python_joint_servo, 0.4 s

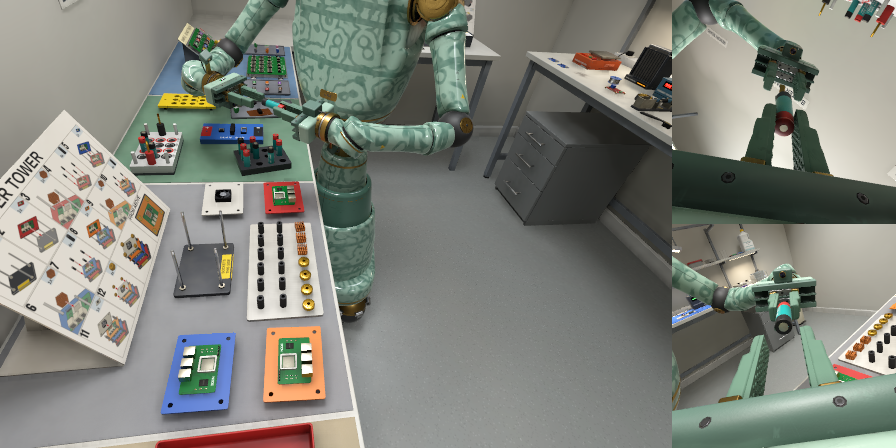R joints 20 34 -30 101 -75 70 -96, 399 -64 1091, 0 100 0, 100 0 -7, 32. L joints 25 32 -38 101 140 -62 -53, 400 24 1094, -1 -100 1, 98 -1 -19, 17. Torso joints 441. Base. Camera 1085 573 1488, -67 -35 -65, -53 84 9
right.servo_j([0.354, 0.596, -0.524, 1.758, -1.316, 1.215, -1.684])
right.gripper.move(0.032)
left.servo_j([0.435, 0.566, -0.657, 1.755, 2.451, -1.087, -0.922])
left.gripper.move(0.017)
torso.move(0.441)
base.move(0.000, 0.000, 0.000)

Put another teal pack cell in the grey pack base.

right.servo_j([0.384, 0.551, -0.569, 1.783, -1.370, 1.139, -1.595])
left.servo_j([0.434, 0.567, -0.657, 1.755, 2.452, -1.088, -0.922])
left.gripper.move(0.009)
